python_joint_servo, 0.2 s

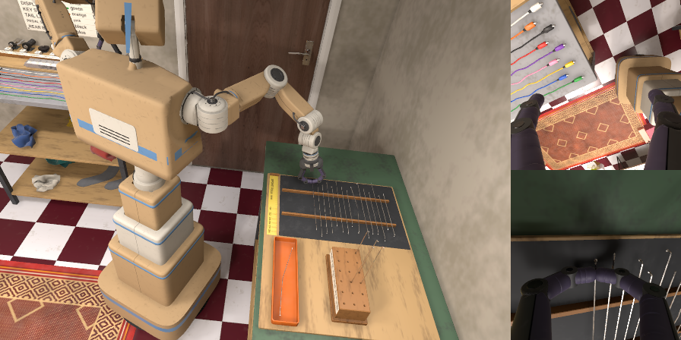R joints 96 8 120 95 48 -6 -126, 336 -585 16, 9 -22 -97, 39 -89 24, 0, tips 0 -7 130, 0 6 131. L joints -21 131 18 104 -70 34 -145, 349 468 245, 0 0 -100, -1 -100 0, 126, tips 0 75 146, 0 -74 147. Torso joints 542. Base. Camera -744 -770 1030, 68 28 -68, 46 -88 9
right.servo_j([1.673, 0.144, 2.089, 1.664, 0.840, -0.112, -2.199])
right.gripper.move(0.000)
right.move_thumb(0.000, -0.007, 0.130)
right.move_index(0.000, 0.006, 0.131)
left.servo_j([-0.364, 2.292, 0.322, 1.816, -1.220, 0.593, -2.534])
left.gripper.move(0.126)
left.move_thumb(0.000, 0.075, 0.146)
left.move_index(0.000, -0.074, 0.147)
torso.move(0.542)
base.move(0.000, 0.000, 0.000)

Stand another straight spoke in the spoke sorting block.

right.servo_j([1.674, 0.144, 2.088, 1.666, 0.841, -0.112, -2.200])
right.move_thumb(0.000, -0.004, 0.128)
right.move_index(0.000, 0.000, 0.127)
